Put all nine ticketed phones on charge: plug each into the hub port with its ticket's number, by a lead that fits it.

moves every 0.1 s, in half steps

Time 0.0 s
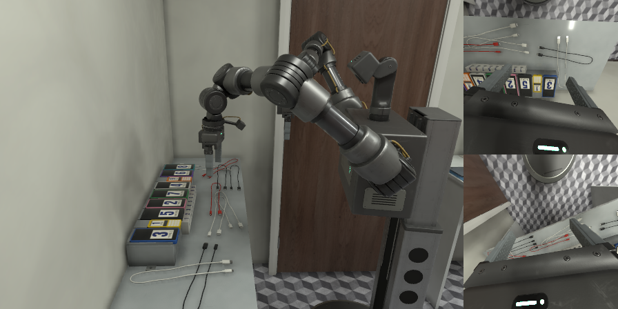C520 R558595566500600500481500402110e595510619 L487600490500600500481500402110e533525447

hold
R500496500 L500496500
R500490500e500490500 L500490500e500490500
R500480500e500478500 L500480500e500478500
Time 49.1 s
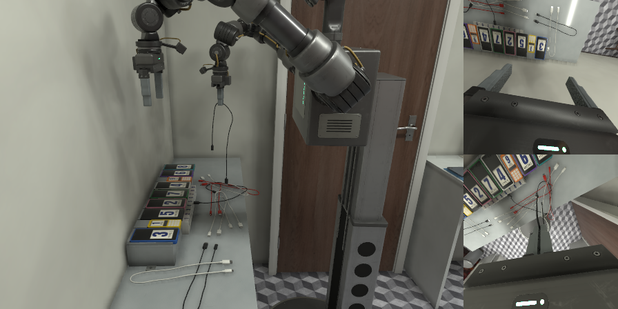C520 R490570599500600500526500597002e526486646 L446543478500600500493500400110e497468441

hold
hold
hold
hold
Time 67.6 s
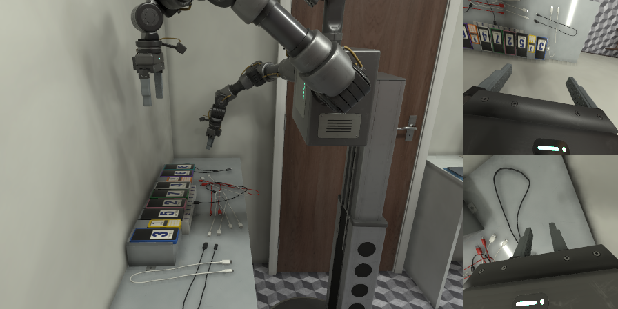C520 R471648684475597507526500597034e536543664 L445543478500600500493500400110e497468441

hold
hold
hold
hold
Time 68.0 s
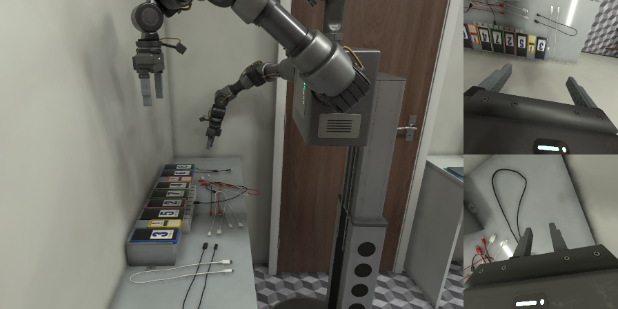C520 R471648684475597506526500597034e536543664 L446543478500600500493500400110e497468441

hold
hold
hold
hold
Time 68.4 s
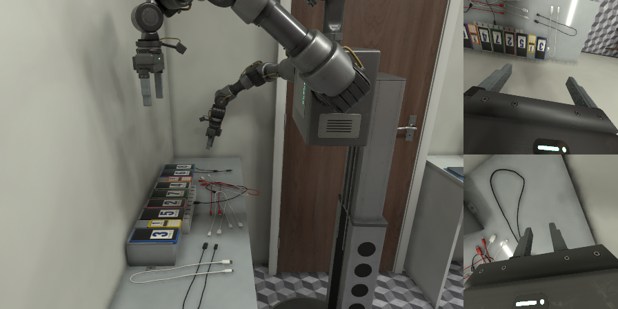C520 R471648684475597506526500597034e536543664 L446543478500600500493500400110e497468441

hold
hold
hold
hold
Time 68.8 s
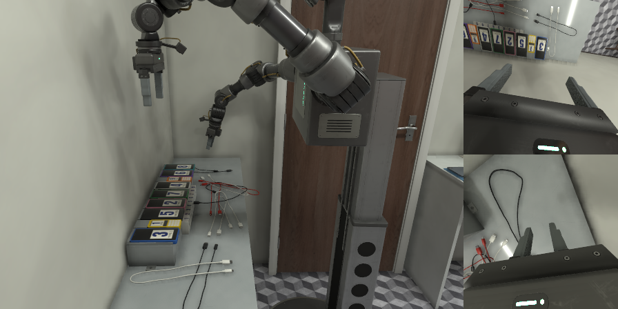C520 R471648684475597506526500597034e536543664 L446543478500600500493500400110e497468441

hold
hold
hold
hold
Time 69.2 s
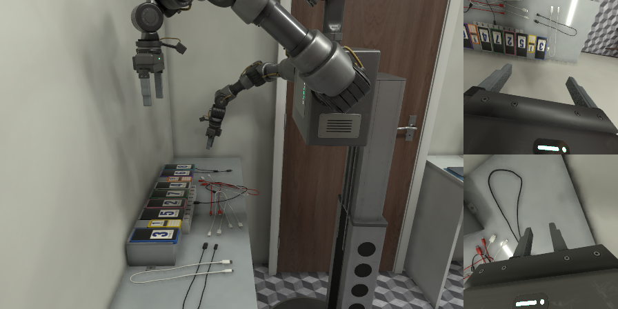C520 R471648684475597506526500597034e536543664 L446543478500600500493500400110e497468441

hold
hold
hold
hold
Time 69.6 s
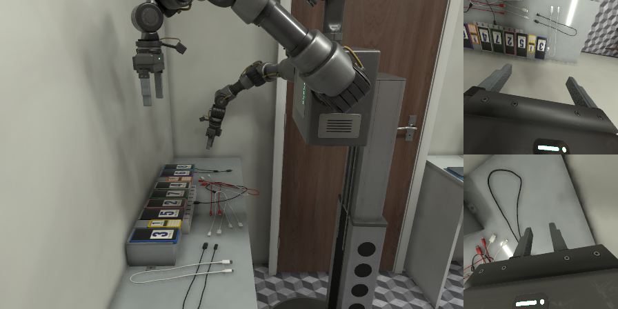C520 R471648684475597507526500597034e536543664 L446543478500600500493500400110e497468441

hold
hold
hold
hold
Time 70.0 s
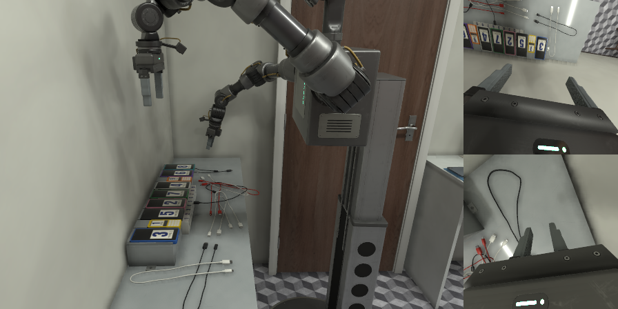C520 R471648684475597507526500597034e536543664 L446543478500600500493500400110e497468441

hold
R501500476500498502491
R504500448502496504500
R505500424502494506500
